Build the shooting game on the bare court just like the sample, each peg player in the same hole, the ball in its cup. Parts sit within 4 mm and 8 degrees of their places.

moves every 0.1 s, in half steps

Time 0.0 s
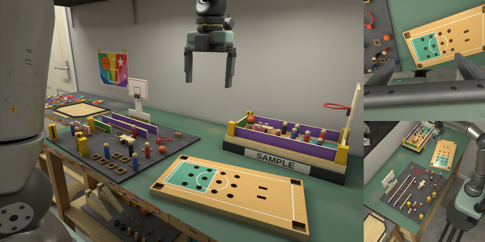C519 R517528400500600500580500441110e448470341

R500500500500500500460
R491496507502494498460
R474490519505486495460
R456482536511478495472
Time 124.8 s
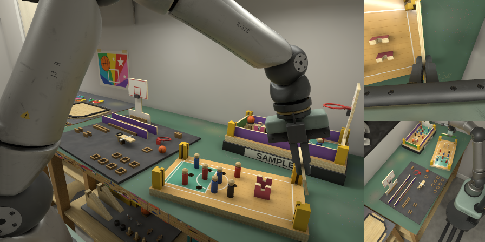C519 R567568356527596488588470462005e470477342

R500524500
R500528500
R498522500
R494512503500500504500
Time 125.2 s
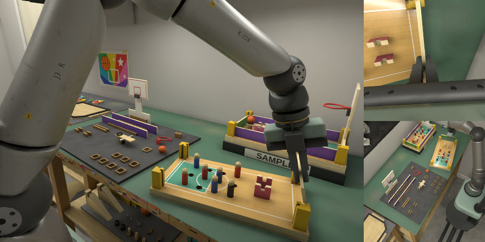C519 R566573356527596488588471462005e472478342

R494502503503500510500
R500502500511502523500
R504502500516500534500
R508506497514500533500
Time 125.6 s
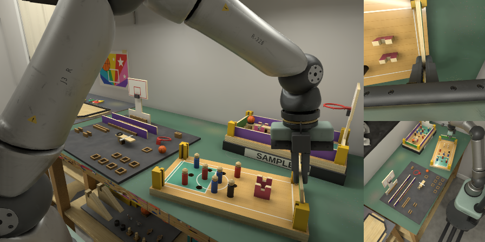C519 R566574356511599495591488460005e478481341

R506508497511500525500
hold
R502502500502500504500
hold
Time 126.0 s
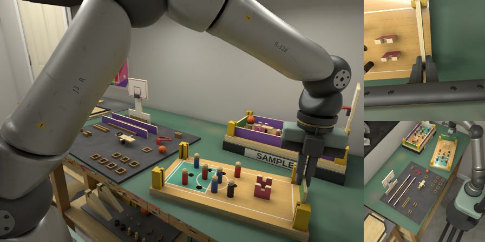C519 R567575356500600500592500460005e484484339

hold
R500516500
R500532500
R500540500
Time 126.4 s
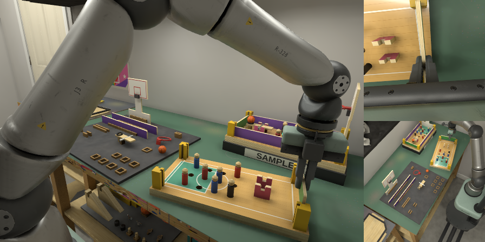C519 R567578356500600500592500460005e485485340

R500538500e514510496
R500532500
R500522498
R498512500
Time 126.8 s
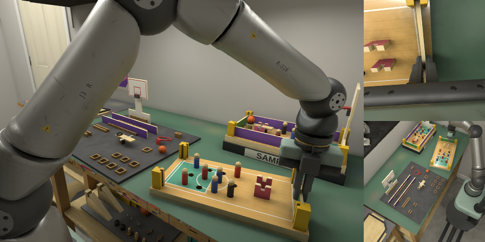C519 R567585356500600500592500460005e487487339

R500504500
hold
hold
R500502500500500500535
hold
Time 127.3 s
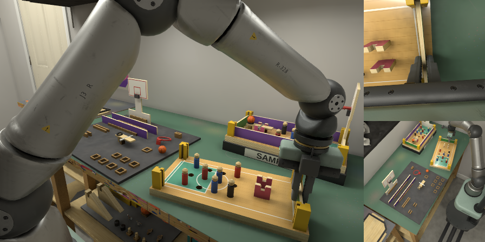C519 R567586356500600500592500460025e487487339

hold
hold
R500488500
R500468500
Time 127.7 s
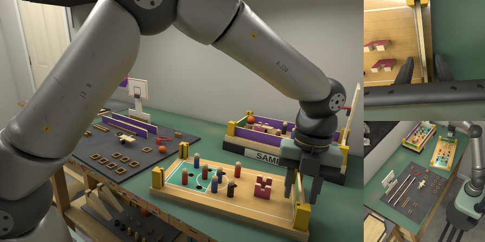C519 R567584356500600500592500460040e487487339

R483454512500496500500
R456452532500486500500
R428460553500478500500
R411478565500474500500
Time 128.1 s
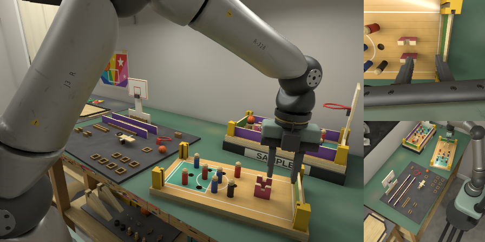C519 R556575364500600500596500471040e478481340

R404492570500472500500
R400498571498472500500
R398498573498470500500
R400498575500470502500
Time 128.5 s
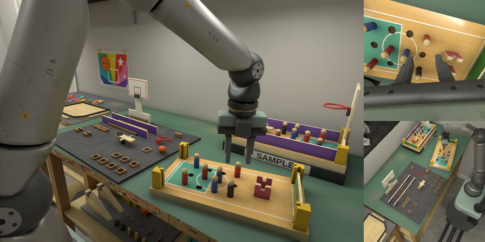C519 R533574380501600499600499493040e464475341

R400498573500470502500
R400500573500470500500
R398500573500472500500
R400500571500472502500
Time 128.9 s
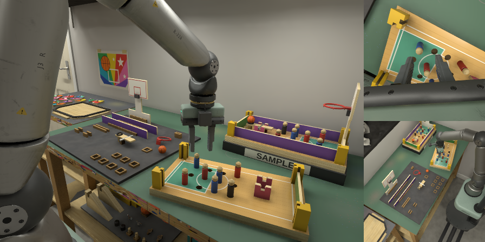C519 R511574396501600499599499515040e454472342

R400500573500470502500
R400498573502470502500
R398498573502470500500
R400500573500470500500
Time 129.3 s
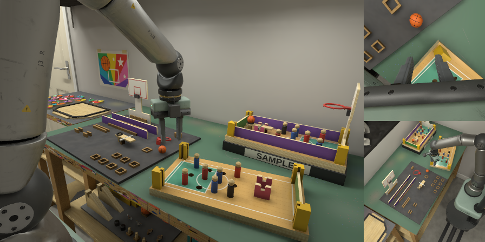C519 R492574410501600500594499535040e448471344

R400500575500472502500
R400500573500472502500
R398500573500470500500
R400498573500470500500
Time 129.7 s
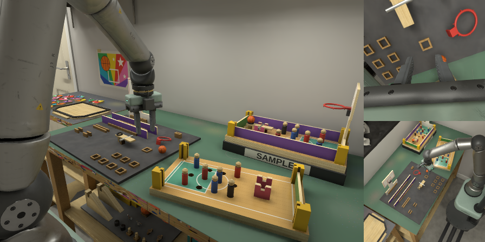C519 R467574428501600499582500557040e447472350

R402500571500472500500
R404502570502472502500
R409510566500472502500
R421518558500476500500
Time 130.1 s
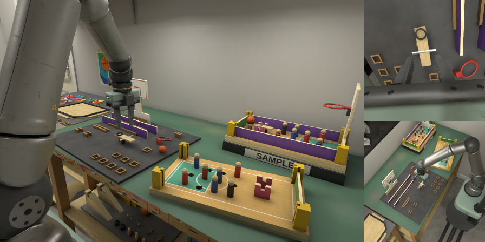C519 R446575443500600499568500573040e447475361

R443522541502484500500
R472524522502492500500
R491520507
R498512502
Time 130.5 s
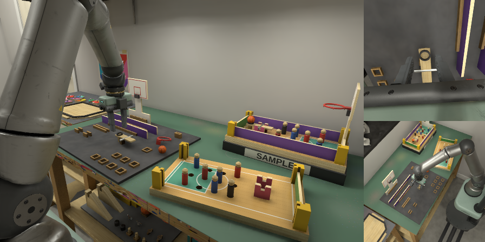C519 R440580448501600500564500577040e447478368

hold
hold
hold
R500518500500500502500
R502538502
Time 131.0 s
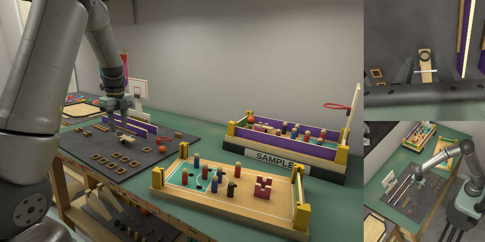C519 R440581447500600500564500577040e448479369

R502542502
R500532502
R500518500
hold
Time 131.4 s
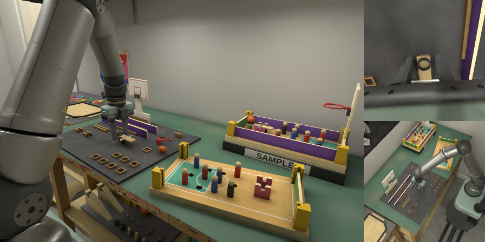C519 R441588448500600500564500577040e449481372

hold
hold
R500500500500500500460
hold
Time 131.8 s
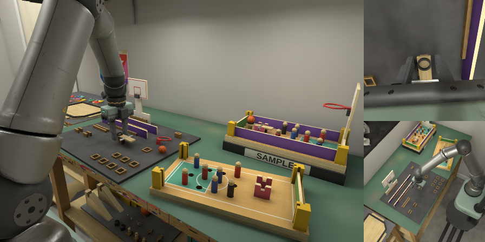C519 R441588448500600500564500577024e449481372

hold
hold
R500496500
R500480500
R504458498500502500500
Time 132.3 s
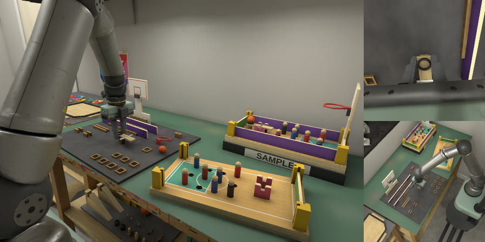C519 R441587448500600500564500577023e449480371

R517432488500512500500
R535418475500524500500
R561430458500542500500
R581456442498556500500
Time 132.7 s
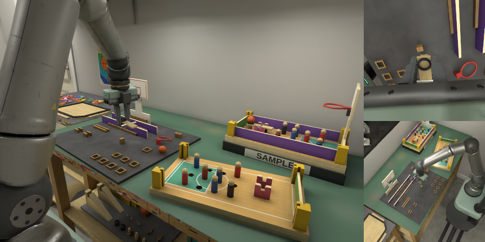C519 R449571442500600501577500564023e446475360

R594478432498564500500
R600492429500568500500
R602500429500570500500
R602502427498570500500
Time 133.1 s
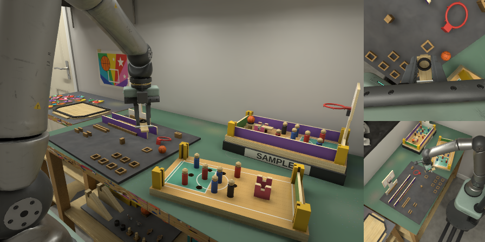C519 R470569427500600501598500518023e445471349

R602500429498570500500
R602500429500570498500
R602500429500570498500
R600502427500570500500
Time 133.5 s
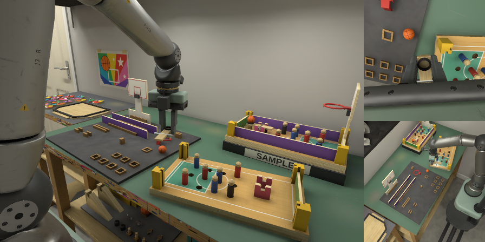C519 R490569413500600500596500471023e446470344

R602502427498570500500
R602500427498568500500
R602500429500568498500
R602502429500570498500
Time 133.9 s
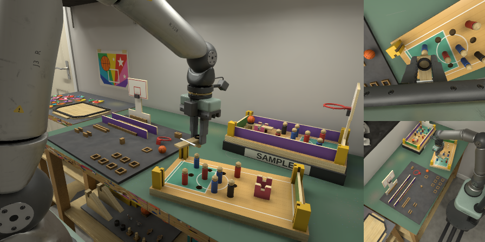C519 R515569395500600500562500422023e452471343

R600500429500570500500
R600500429500568500500
R602502427500568500500e553518502
R600504429500568500500e559520501
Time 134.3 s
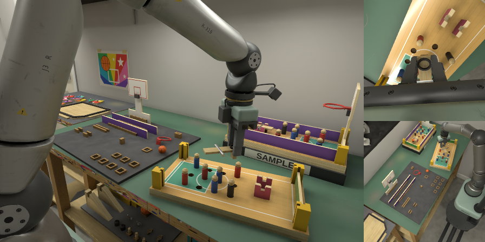C519 R537569379499600500514500401023e462474344

R594510432498566500500
R587518439498560498500
R572534451500550498500
R554544461500536498500
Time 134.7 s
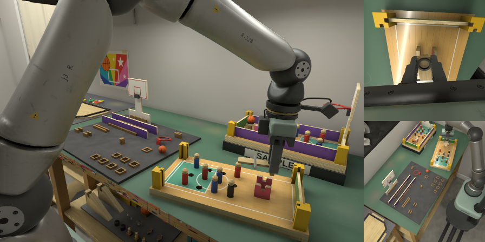C519 R556573366499600500469500405023e475480346

R530542478500520498500
R511532493500508500500
R502516500
hold
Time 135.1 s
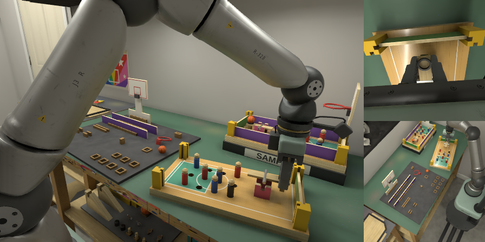C519 R560581363500600500460500408023e480483347

hold
hold
R498506502
R498512502502498502500
